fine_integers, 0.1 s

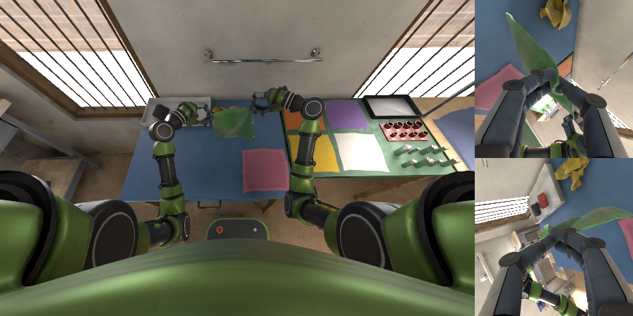R 599 -67 1076, 38 68 -63, -30 -55 -78, 0, tips 0 -5 143, 12 3 144, -12 7 145. L 591 127 1022, 50 -56 -66, 69 -19 70, 0, tips 0 7 146, 12 -5 146, -12 -7 147. Base. Head 0 63. Camera 97 0 1575, 45 0 -89, 0 -100 0
59934,-6664,107567,-21960,5572,-2773,0,0,-538,14283,1151,279,14436,-1152,692,14539,59072,12702,102174,19376,12248,1712,0,0,680,14591,1151,-457,14623,-1151,-652,14696,0,0,0,7,11006

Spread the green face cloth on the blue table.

60012,-7951,106991,-22059,5236,-2483,0,0,97,13970,1151,-101,14263,-1151,-93,14227,59253,12687,103599,19609,12268,3244,8,0,-859,13789,1152,504,14136,-1152,594,14167,0,1,0,25,11003
